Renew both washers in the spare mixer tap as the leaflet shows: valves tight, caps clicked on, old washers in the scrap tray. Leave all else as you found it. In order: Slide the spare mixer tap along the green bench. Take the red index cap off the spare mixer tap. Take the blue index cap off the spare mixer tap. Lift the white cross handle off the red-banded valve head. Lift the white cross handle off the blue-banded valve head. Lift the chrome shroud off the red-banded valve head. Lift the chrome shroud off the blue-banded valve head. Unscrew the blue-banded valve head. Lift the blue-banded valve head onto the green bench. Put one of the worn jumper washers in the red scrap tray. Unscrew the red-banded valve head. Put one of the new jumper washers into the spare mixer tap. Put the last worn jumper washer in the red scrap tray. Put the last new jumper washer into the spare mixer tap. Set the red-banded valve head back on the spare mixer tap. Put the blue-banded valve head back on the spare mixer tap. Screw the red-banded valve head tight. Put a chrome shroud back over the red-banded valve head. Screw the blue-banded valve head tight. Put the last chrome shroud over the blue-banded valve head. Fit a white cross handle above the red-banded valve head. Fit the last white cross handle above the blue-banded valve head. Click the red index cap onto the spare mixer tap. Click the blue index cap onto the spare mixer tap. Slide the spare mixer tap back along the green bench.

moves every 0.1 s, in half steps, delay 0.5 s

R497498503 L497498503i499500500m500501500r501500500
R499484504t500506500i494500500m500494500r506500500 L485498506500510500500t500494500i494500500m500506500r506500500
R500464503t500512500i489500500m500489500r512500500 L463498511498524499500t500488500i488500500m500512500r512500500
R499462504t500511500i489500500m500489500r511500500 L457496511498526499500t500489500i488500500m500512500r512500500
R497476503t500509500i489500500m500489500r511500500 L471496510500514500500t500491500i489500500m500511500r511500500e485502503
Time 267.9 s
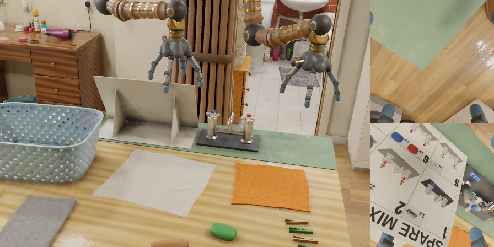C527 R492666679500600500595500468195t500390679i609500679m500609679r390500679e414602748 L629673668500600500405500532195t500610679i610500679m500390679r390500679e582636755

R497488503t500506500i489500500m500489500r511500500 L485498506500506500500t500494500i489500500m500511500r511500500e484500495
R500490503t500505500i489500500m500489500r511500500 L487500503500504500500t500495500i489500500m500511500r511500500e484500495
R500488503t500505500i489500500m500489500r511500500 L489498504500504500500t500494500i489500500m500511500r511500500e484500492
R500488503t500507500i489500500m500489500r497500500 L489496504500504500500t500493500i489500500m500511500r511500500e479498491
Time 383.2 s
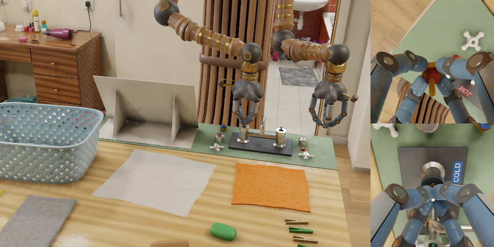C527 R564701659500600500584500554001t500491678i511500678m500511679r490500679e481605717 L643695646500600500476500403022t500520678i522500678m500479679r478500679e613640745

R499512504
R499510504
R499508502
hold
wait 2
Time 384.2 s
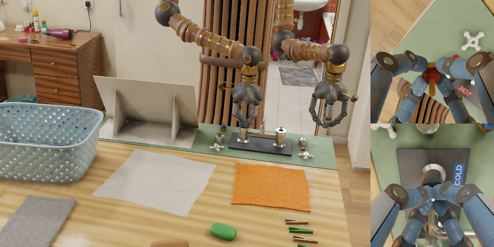C527 R564704659500600500584500554001t500491678i511500678m500511679r491500679e482606718 L643695646500600500476500403022t500520678i522500678m500479679r478500679e613640745

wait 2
Rt500508495i487500492m500486492r514501492
R497498503500502500500t500499500i500499500m501500500r501500500
Ri501500500m500501500r499500500e501494493
R499498502500502500500t500499500i501500500m500502500r498500500
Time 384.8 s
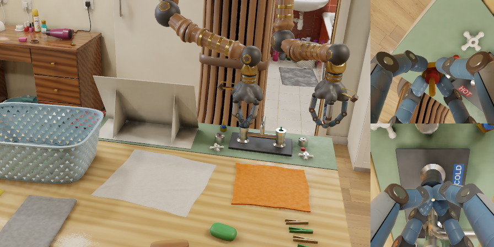C527 R564704659500600500584500554001t500491678i511500678m500511679r491500679e482606718 L643695646500600500476500403022t500520678i522500678m500479679r478500679e613640745

R499498502t500499499i501500499m500502499r498500499
R499496504500502500500t500498499i502500499m500502499r498500499
R499488504t500491499i509500499m500508499r490500499
R500478503t500485501i515500500m499513500r485500500
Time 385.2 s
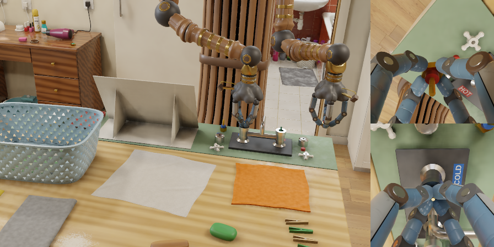C527 R564703659500600500585500553003t500489679i512500679m501512679r490500679e482606718 L643695646500600500476500403022t500520678i522500678m500479679r478500679e613640745

R504462501t500486501m499513501r485500501
R514450499i508500501r491500501
R546456491500498500500
R577470485m500501500
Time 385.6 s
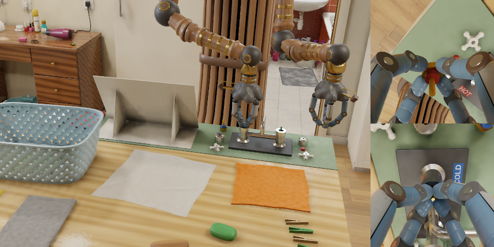C527 R564703659500600500585500552008t500487678i514500678m501515678r487500678e482606717 L643695646500600500476500403022t500520678i522500678m500479679r478500679e613640745

R598484482
R602494480500498500500e605466470
R595502482e606466478
R582508485e600472491
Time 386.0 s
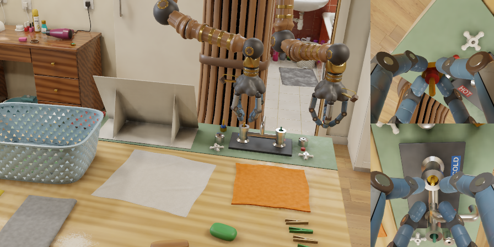C527 R567695659500600500585500552036t500472679i528500679m500528679r473500679e481604716 L643695646500600500476500403022t500520678i522500678m500479679r478500679e613640745

R560516490497498497500
R539518493
R518512497
hold
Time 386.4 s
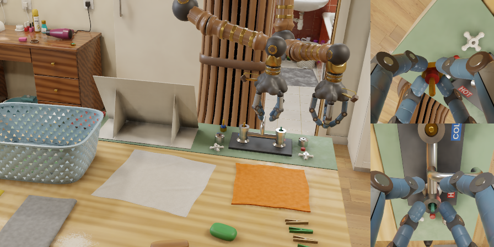C527 R588692654499600501584500553036t500472679i528500679m500528679r472500679e500598709 L643695646500600500476500403022t500520678i522500678m500479679r478500679e613640745

hold
hold
R499510504t500503500i497500500m500497500r503500500
R497522503t500505500i495500500m500495500r505500500
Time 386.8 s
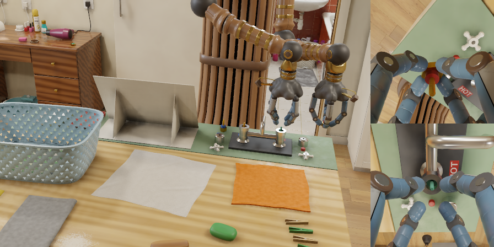C527 R601696652500600501584500554036t500472679i528500679m500528679r472500679e519593709 L643695646500600500476500403022t500520678i522500678m500479679r478500679e613640745

R497526503i495500500m500495500r505500500
R499524502t500505500i495500500m500495500r505500500
R499516502t500505500i495500500m500495500r505500500
R497508503t500505500i495500500m500495500r505500500
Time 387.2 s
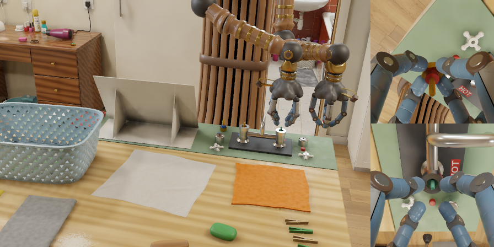C527 R601696651500600500584500554036t500472679i528500679m500528679r472500679e519593709 L643695646500600500476500403022t500520678i522500678m500479679r478500679e613640745

R497502503t500505500i494500500m500494500r506500500
R499500504500498500500t500505500i494500500m500494500r506500500 Li476502486m493525485r525496485
Rt500505500i494500500m500494500r506500500
Rt500505500i494500500m500494500r506500500
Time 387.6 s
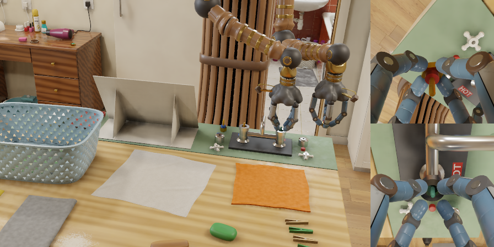C527 R601703651500600500584500554025t500478679i522500679m500522679r478500679e523595711 L643695646500600500476500403022t500520678i522500678m500479679r478500679e613640745

Rt500505500i494500499m500494499r506500499
Rt500505500i493500499m500494499r506500499
Rt500502500i497500499
R497498503t500507495i488500493m500488493r511500493
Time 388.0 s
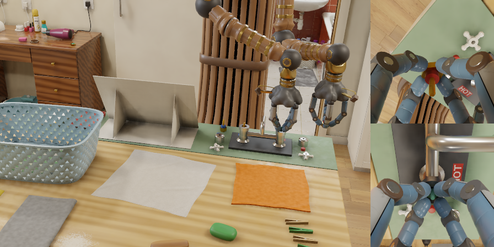C527 R601703652500600500584500555012t500484679i516500679m500516679r484500679e524595711 L643695646500600500476500403022t500520678i522500678m500479679r478500679e613640745

Rt500514491i479500486m500479486r521500486
R497492503t500518487i472500480m500473480r527500480
R497482503m500474482r526500482
R498468506i474500482
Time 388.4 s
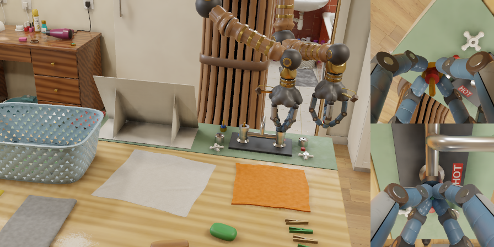C527 R601703652500600500584500555004t500488680i512500680m500512680r488500680e524595711 L643695646500600500476500403022t500520678i522500678m500479679r478500679e613640745

R494456513500502500500t500517489
R473452530500508500500e438506491
R449458546500514500500e410518499
R427466551500518500500e397528512
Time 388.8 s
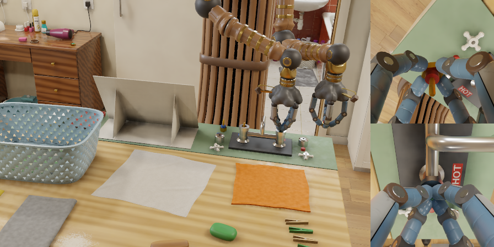C527 R601702652500600500584500555001t500489678i510500679m500510679r490500679e523595711 L643695646500600500476500403022t500520678i522500678m500479679r478500679e613640745

R413472553503520500500e397534522
R405476549503520500500e401532530
R404480545502520501500e406530536
R402482544503520503500e412528541
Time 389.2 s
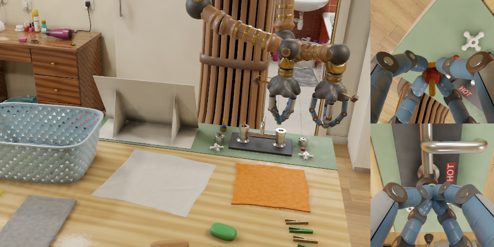C527 R597693655500600499586500551001t500489678i510500679m500510679r490500679e514595709 L643695646500600500476500403022t500520678i522500678m500479679r478500679e613640745

R402486544503520503500e418526547
R402486541503520503500e420524551
R400488540503522503500e422522555
R399488539503522503500e425518560
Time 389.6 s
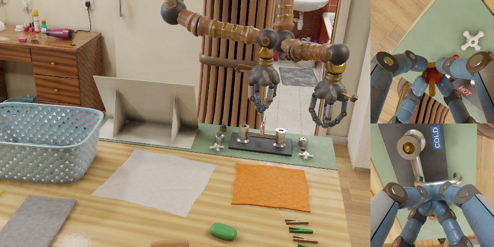C527 R578687666501600499592499538001t500489678i510500679m500510679r490500679e489603714 L643695646500600500476500403022t500520678i522500678m500479679r478500679e613640745

R399490539502520501500e428514563
R399492539502520501500e430510564
R397492537503520503500
R397492537503520503500
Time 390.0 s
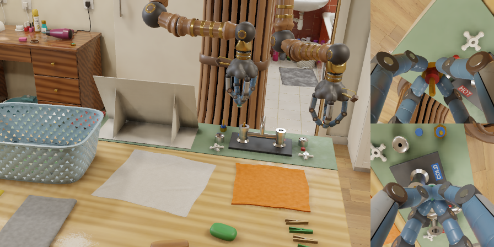C527 R557684674501600499597500523001t500489678i510500679m500510679r490500679e468610725 L643695646500600500476500403022t500520678i522500678m500479679r478500679e613640745

R398494536503522503500
R397496534503522500500
R397496534503520500500
R397496534503520503500 Li477501487
